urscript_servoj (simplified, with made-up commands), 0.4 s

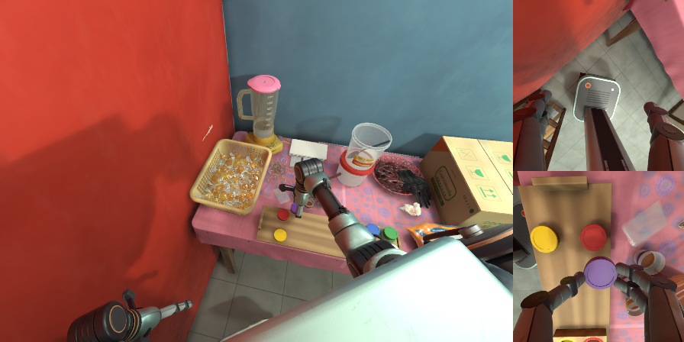R joints 10 14 76 13 -87 29, 468 -339 74, 0 0 -100, 84 -54 0, 39, tips 0 -27 144, 12 31 146, -12 29 146. L joints -29 -5 124 7 -92 98, 272 179 130, 6 -19 -98, 17 -97 19, 126, tips 0 75 145, 12 -74 147, -12 -74 147. Torso joints 858. Base. Camera 121 -28 863, 57 -23 -79, -37 -93 0
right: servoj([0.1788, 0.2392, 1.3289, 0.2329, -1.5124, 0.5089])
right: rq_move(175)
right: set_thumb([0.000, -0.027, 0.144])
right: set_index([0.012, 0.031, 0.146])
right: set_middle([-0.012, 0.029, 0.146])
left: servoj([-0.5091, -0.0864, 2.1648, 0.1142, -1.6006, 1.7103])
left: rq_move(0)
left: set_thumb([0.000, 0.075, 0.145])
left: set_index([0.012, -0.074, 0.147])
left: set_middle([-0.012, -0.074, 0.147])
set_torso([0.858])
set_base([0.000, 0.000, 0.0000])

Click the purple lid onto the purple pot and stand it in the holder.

right: servoj([0.4275, 0.2560, 1.0072, 0.2329, -1.4484, 0.1323])
right: rq_move(206)
right: set_thumb([0.000, 0.000, 0.134])
right: set_index([0.012, 0.008, 0.140])
right: set_middle([-0.012, 0.005, 0.139])
left: servoj([-0.5109, -0.0866, 2.1662, 0.1142, -1.5995, 1.7099])
